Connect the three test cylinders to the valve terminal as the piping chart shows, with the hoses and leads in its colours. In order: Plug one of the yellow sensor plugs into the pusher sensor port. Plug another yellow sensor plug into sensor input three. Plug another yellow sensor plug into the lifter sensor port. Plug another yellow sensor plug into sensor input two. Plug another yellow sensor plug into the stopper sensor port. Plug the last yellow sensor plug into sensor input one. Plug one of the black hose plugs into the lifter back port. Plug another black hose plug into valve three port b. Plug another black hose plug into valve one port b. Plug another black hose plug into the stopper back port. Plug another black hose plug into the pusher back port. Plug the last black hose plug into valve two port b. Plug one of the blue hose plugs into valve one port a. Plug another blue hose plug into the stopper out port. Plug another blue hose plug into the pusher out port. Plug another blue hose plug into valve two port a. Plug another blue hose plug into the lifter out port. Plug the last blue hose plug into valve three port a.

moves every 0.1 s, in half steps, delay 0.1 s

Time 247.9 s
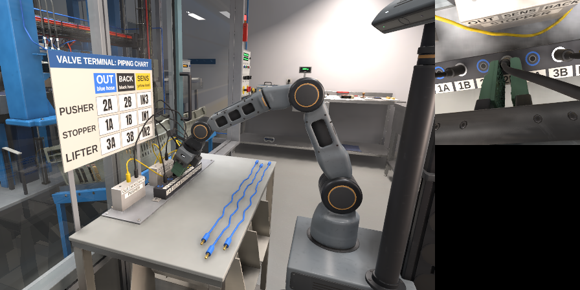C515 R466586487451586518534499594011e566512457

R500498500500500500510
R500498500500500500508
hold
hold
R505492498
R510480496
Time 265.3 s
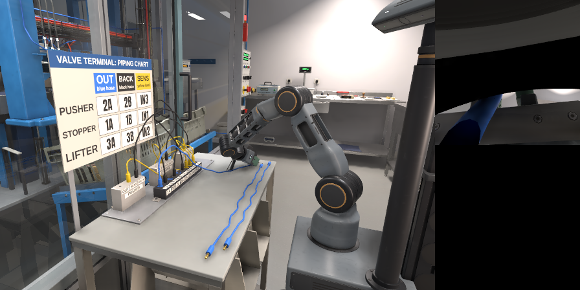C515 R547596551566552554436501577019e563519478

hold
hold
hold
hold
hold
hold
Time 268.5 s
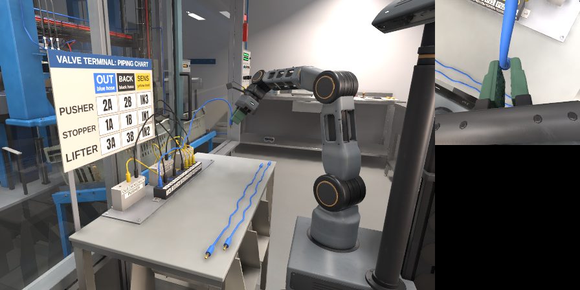C515 R514545525441580489481500598011e589506460

R415482434500520500500
R412488435500520500500
R412490435501518498500
R411492437502518496500
R411496437502518496500
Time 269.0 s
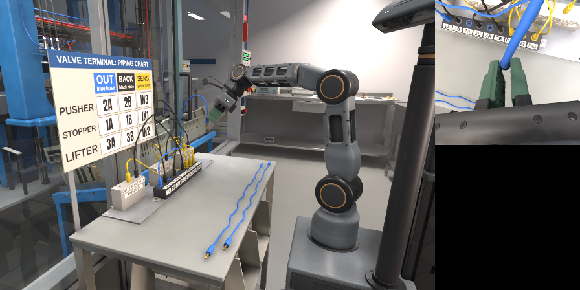C515 R490541508441581500499500600011e587506456

R409498438500518496500
R408500440500518496500
R406502444500518496500
R405506447499520497500
R401516461499524497500
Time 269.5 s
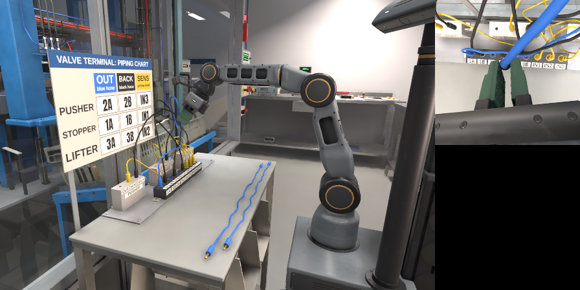C515 R465541492446583509517500598011e571510458

R407530474501524498500
R430562491499520497500
R457588504499514497500
R480592507499508497500
R492580503
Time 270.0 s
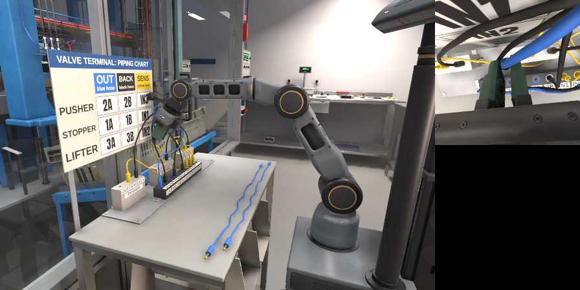C515 R449559489451585517533500594011e555518459

R500562500499500497500
R502550501
R502536501
R502524501
R500512500
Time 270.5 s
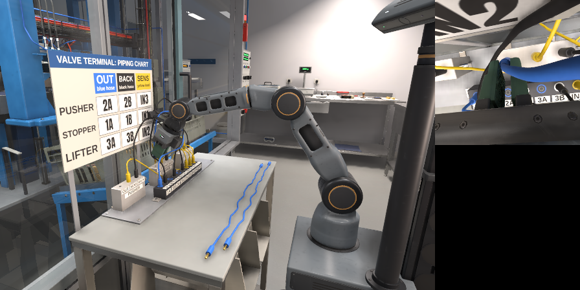C515 R449571489451586517533500594011e554518459

hold
hold
R500500500
hold
hold
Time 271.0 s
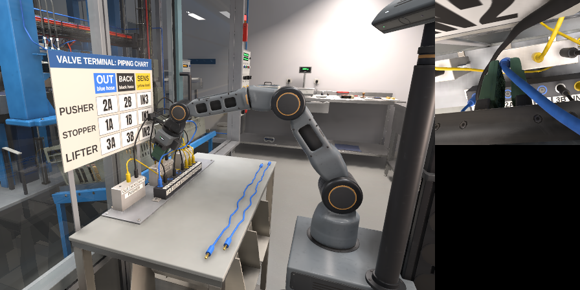C515 R449572489452586517533500594011e554518459

hold
hold
R500506500
R500514500501500498500
R500516500
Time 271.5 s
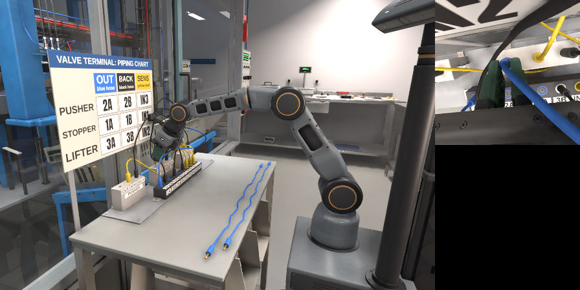C515 R449573489452586517533500594011e554519459

R500514500
R500510500
R500506500
hold
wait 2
R500516500
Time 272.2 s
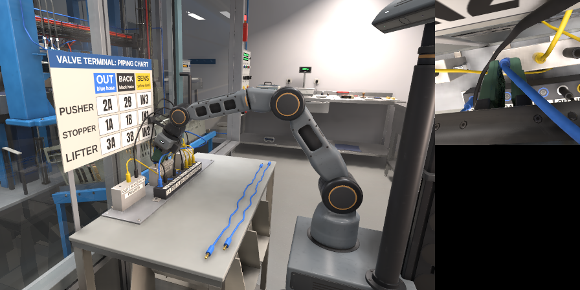C515 R449575489452586518533500594011e554519459

R500526500
R500534500
R500536500
R500536500
R500524500
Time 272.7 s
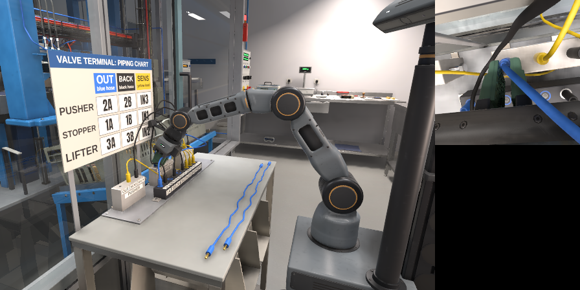C515 R449578489450585518533500594011e554518459

R500512500
R500500500
R500496500
hold
hold
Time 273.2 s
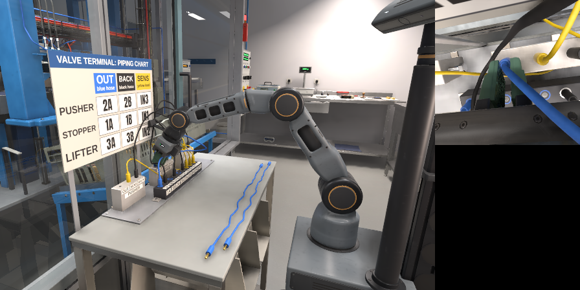C515 R449578489452586517533500594011e553519460

hold
hold
R500496500500500500510
R500496500500500500508
hold
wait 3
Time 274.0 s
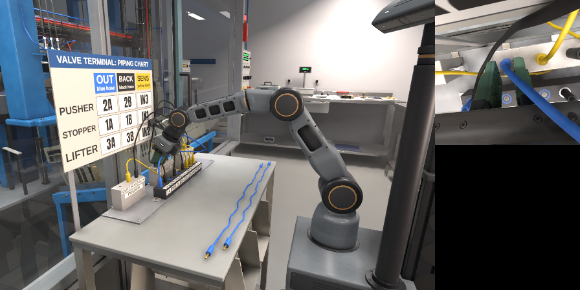C515 R449577489452586517533500594019e553519460

R505496498
R510484496
R518464492499504497500
R529444488497506492500
R538428481494510484500
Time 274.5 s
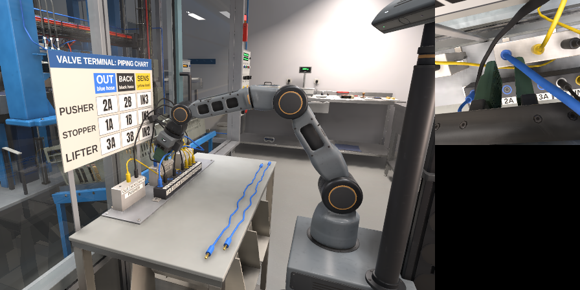C515 R453570487455588517536500593019e557516458

R544416473490518478500
R548416463487524473500
R550422453484528470500
R547434448482530471500
R543448442479532472500
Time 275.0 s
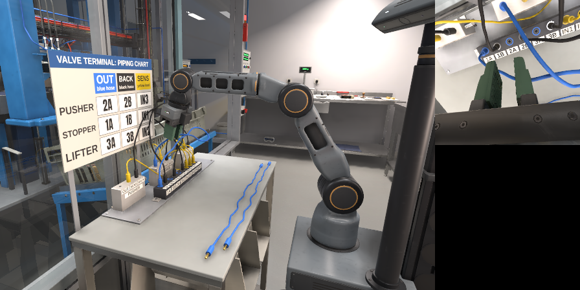C515 R465548477481597513555500583019e557516456

R544462436477534471500
R541474433477534473500
R538482429476534475500
R538492425473534476500
R539500423472534480500
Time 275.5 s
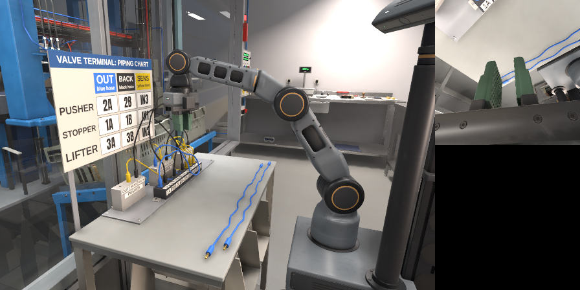C515 R477541458505600493579500561019e554518453

R539506423473534482500
R539514423472536484500
R537520422469536485500
R538526425468534489500
R540534425467534491500
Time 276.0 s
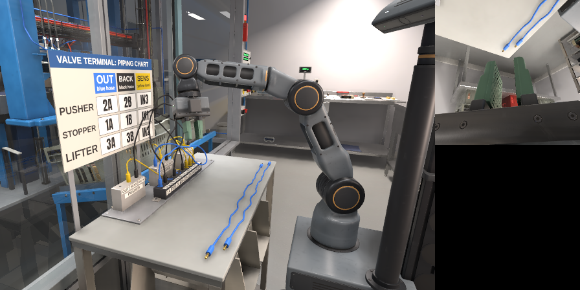C515 R487545437512592464595501532019e565512450

R541542428467536491500
R539550432468536493500
R537560437467536497500
R535568441466536499500
R531576446467534501500
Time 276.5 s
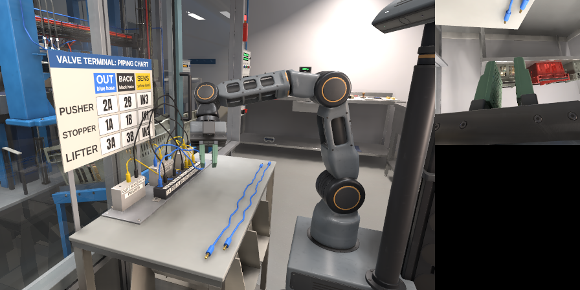C515 R498560419499576435600500499019e581507449

R526582448466534503500
R520580456468532504500
R512572466472530506500
R506560474478524506500
R501548483483518504500
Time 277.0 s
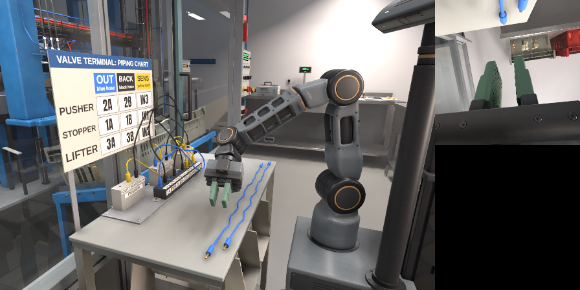C515 R503580408476556421596501472019e586506449

R499530491490512502500
R500512496
hold
hold
hold
R494518493500502500500
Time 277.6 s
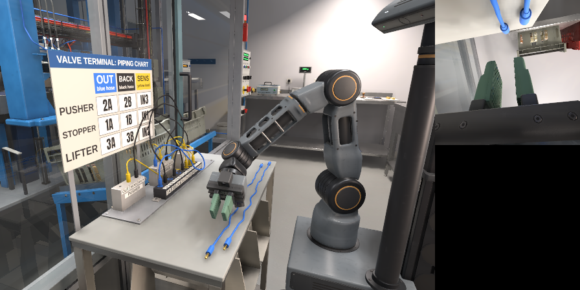C515 R503583406471552420594500467019e584506449

R487534484
R486542477
R488540476500502500500
R489532474
R489522474
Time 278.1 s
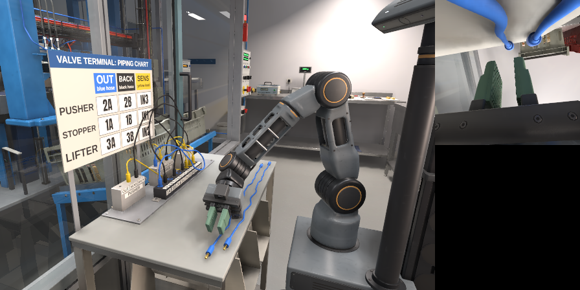C515 R500593401470552420594500465019e575508447

R493512471
R496508472
R498504478
R498504484
R498504490
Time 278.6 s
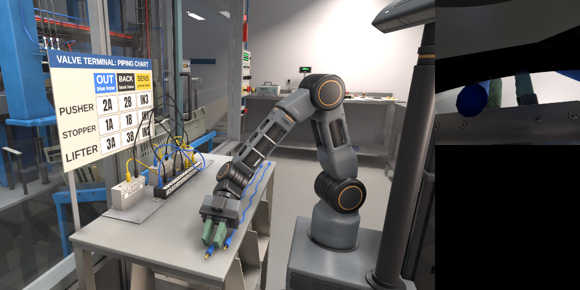C515 R498596394470552420594500465019e572509444

R498504495
hold
hold
R500502500500500500481
hold
hold
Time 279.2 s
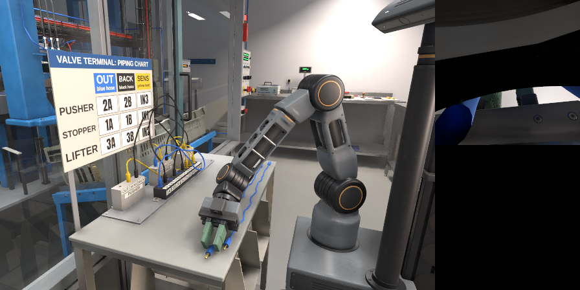C515 R498596393470552420594500465019e571510444

hold
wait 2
R501502498
hold
hold
R507488505505498498500
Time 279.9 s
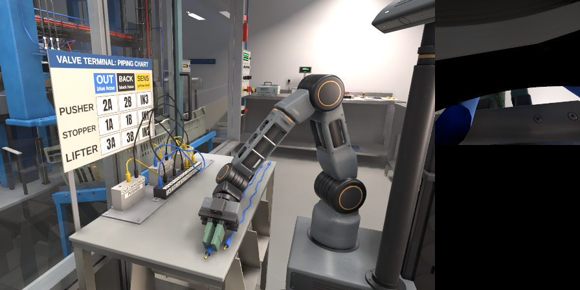C515 R498596393470552420594500465011e571510444

R514472514510496496500
R520452524518490494500
R525442534525484493500
R527434546529476493500
R526430552534470492500
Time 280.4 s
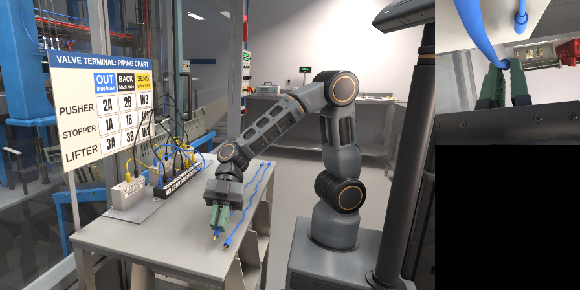C515 R503583401482567428597501477011e584506447

R523432555535466493500
R516434556535464495500
R507438555536464498500
R503442551534464501500
R495446548533462503500
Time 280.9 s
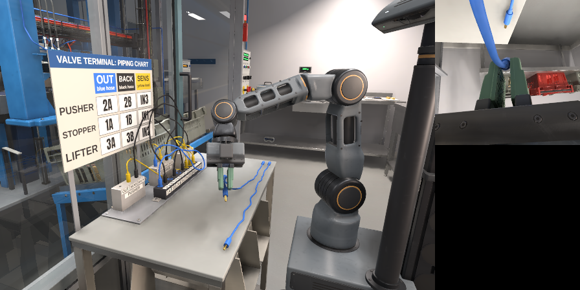C515 R507565415504587452599501510011e588506448

R487448547533462505500
R476452542532462507500
R466456540531464509500
R456460538532464511500
R449462535531464515500
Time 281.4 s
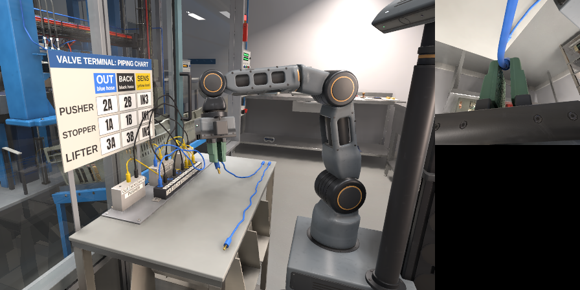C515 R499552427508598483590500544011e579507447

R438466530530464517500
R427470530529464519500
R417476528528466522500
R409478525527466524500
R399482523524464525500
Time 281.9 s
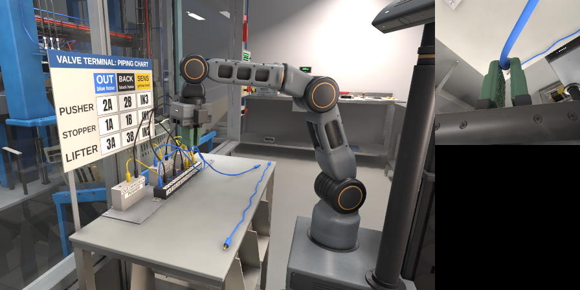C515 R479544435491599509570500571011e565512444

R390486524523464527500
R386492524520466530500
R385500522518468529500
R386514520514472528500
R389532517512474524500
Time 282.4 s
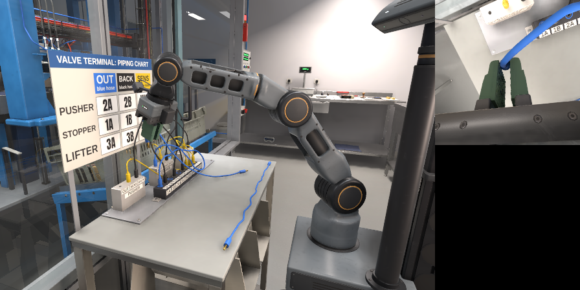C515 R448543441462591520545499589011e547523442

R408558514508478518500
R432580508504484512500
R459584505501490507500
R481580503
R496564500
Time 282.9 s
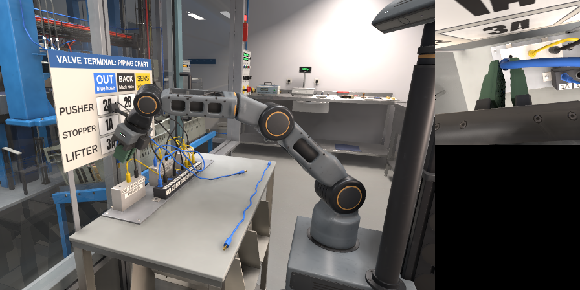C515 R432563443451586518533499594011e540529443

R500550500
R500536500
R500526500
R502514501
hold
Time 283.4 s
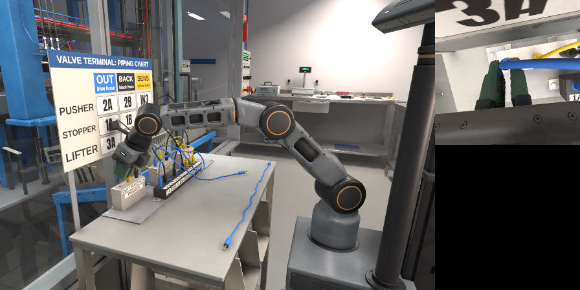C515 R432572443451586518533500594011e541529443

R500498500
hold
R500502500
R500506500
R500512500
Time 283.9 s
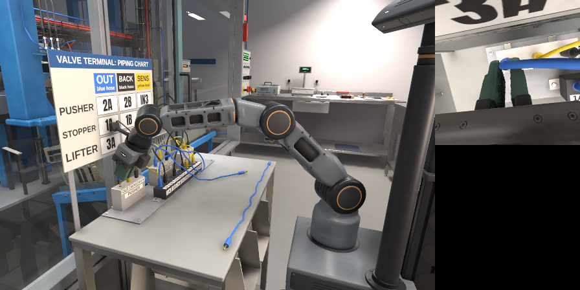C515 R432572443451586518533500594011e540529443

R500516500
R500514500
R500508500
hold
hold
R500518500
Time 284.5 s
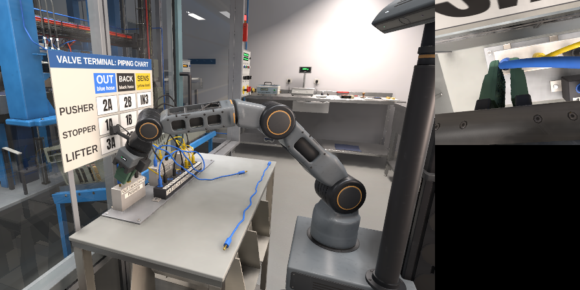C515 R432575443451585518534500594011e541529443

R500530500
R500538500
R500540500
R500540500
R500528500
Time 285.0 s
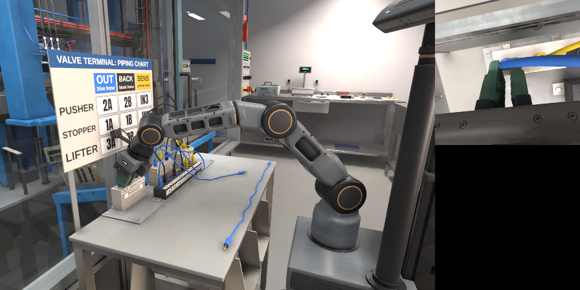C515 R432578443449584518534500594011e541528443

R500514500
R500500500
R500498500
hold
R500498500
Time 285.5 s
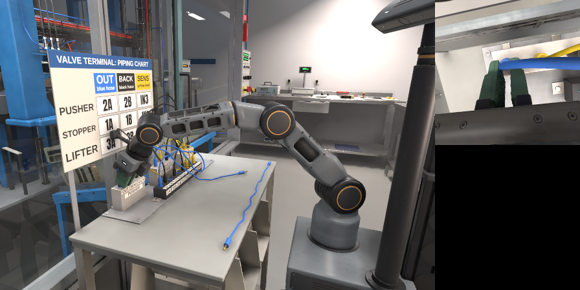C515 R432578443451586518534500594011e540529443

hold
hold
hold
R500498500500500500510
R500498500500500500508
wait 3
R500500500
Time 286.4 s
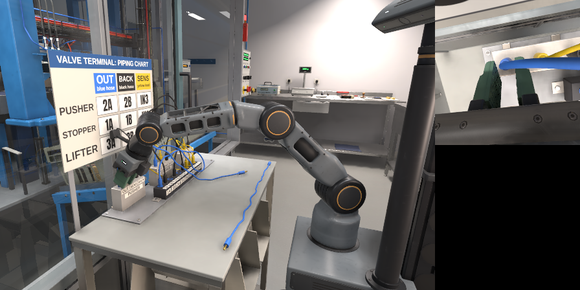C515 R432577443451586518534500594019e540529443

R505494498
R512484496
R528468494499498497500
R546456493496498494500
R565446495496496490500
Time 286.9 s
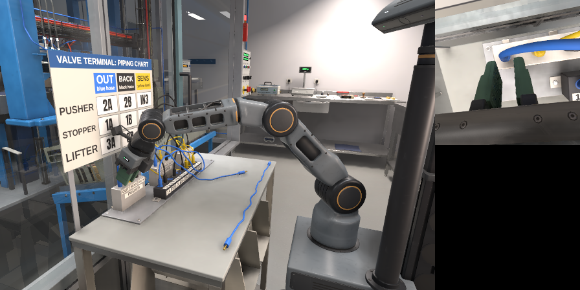C515 R436572442452586517533500594019e546524443

R578442495496496488500
R587442499495494485500
R592446502494492482500
R595448505495492481500
R596452508494492478500
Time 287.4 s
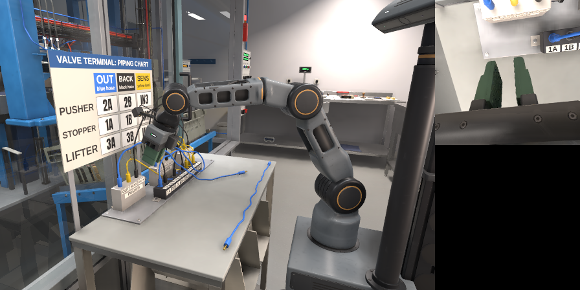C515 R459557442463592510527500596019e564512445

R599454511493490475500
R600458515494488474500
R601462523494486472500
R600466531495486470500
R599470539496484468500
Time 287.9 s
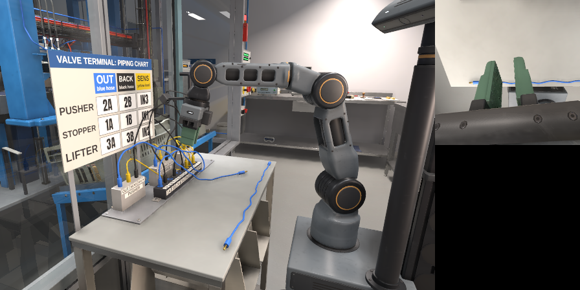C515 R486546446484599502517500599019e579507448

R597478547496482464500
R595488559497480460500
R587498567498478458500
R578508573500476459500
R567516580502476458500
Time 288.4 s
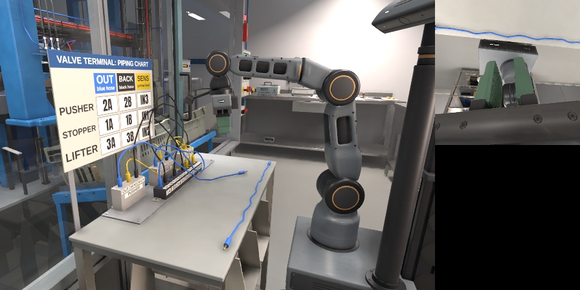C515 R511542461518598500498501600019e585506451

R554528583504476458500
R540540586506476459500
R527550587508478460500
R513560588510478461500
R501568585511478463500
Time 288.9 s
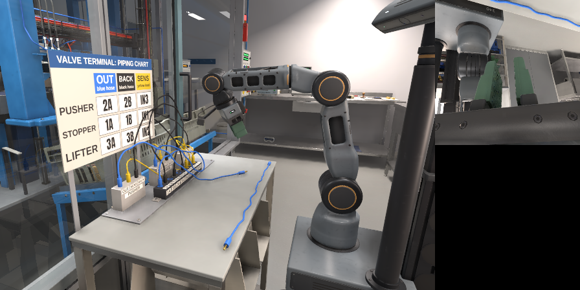C515 R523552484551585512476501597019e577508455

R490572580511480468500
R482574575510482470500
R477576571512482470500
R478574564513484473500
R477568555512486477500
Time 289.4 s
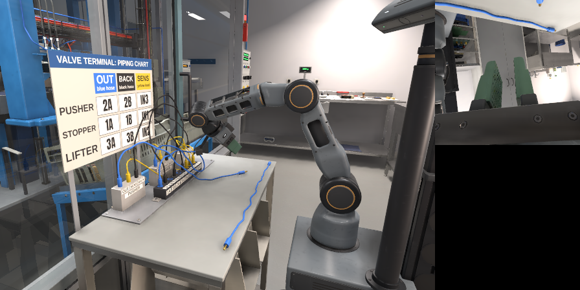C515 R519572505570565530460501592019e559516462

R479556545510486480500
R484544534509488484500
R492528520506494490500
R496514509
R498504504500498500500
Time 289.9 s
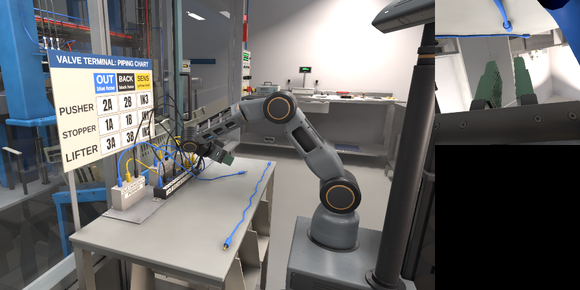C515 R516583514576551540453501588019e550523466

hold
hold
R510516506500496500500
R520532515500492500500
R525540519500494500500
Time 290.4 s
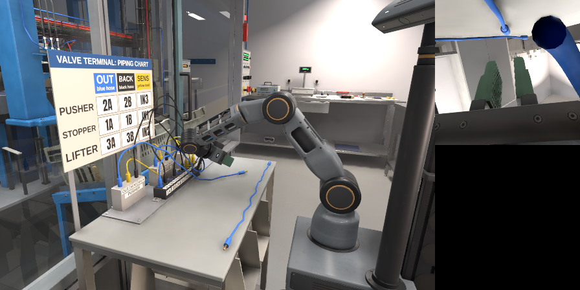C515 R517586515575552542450501587019e550522466

R525540517500496500500
R525534517
R524522514
R526512511
R527506509
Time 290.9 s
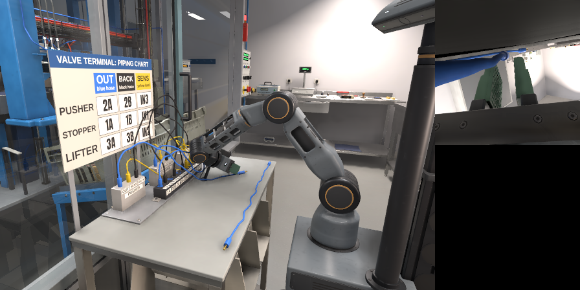C515 R524594520573551544448501585019e552522469

R523504507
R517504507
R509504504
R504504502
R502504501
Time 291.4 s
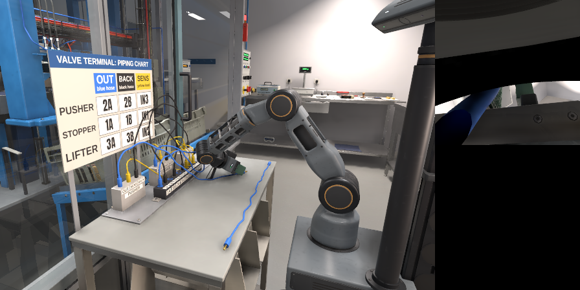C515 R529596521573552544448501585019e554521469

hold
R500502500500500500481
hold
hold
hold
hold
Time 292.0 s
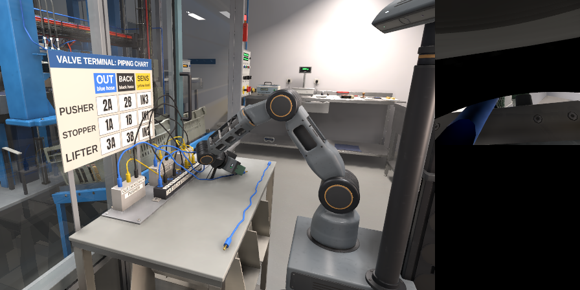C515 R529596521574551544448501585011e554521469

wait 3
R500492500497500507500
R500482500492500514500
R501472498488502519500
R500466500485502526500
R502460501482502534500
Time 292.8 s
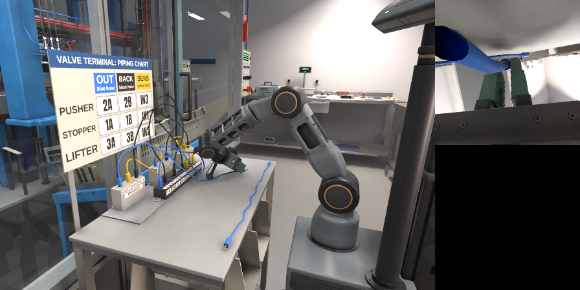C515 R529592521567563540448501586011e561516467

R502456501478504538500
R502456501476504542500
R502458501476504542500
R502460501479506541500
R500462500479506541500
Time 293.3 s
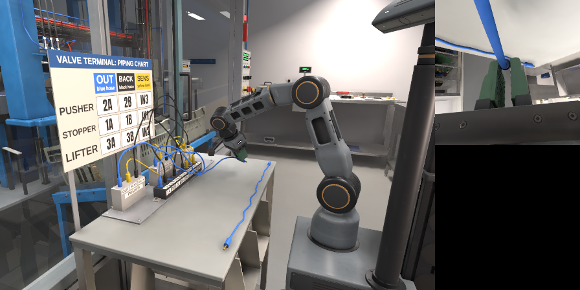C515 R529580521539590521451501587011e576509463

R501462498479506541500
R501462498479506541500
R499464497481506542500
R497464497481508542500
R496464494481510542500
